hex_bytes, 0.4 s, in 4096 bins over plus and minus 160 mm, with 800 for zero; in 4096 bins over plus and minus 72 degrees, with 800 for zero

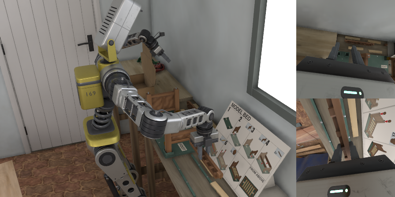R 195 834 1093, 0 100 -1, 96 0 28, 23. L 82 618 1785, 63 76 12, 19 0 -98, 38. Base. Camera 933, -3 44 90, 100 6 0

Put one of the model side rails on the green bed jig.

BA9974545800800800FCD800800800800800800A82800800800
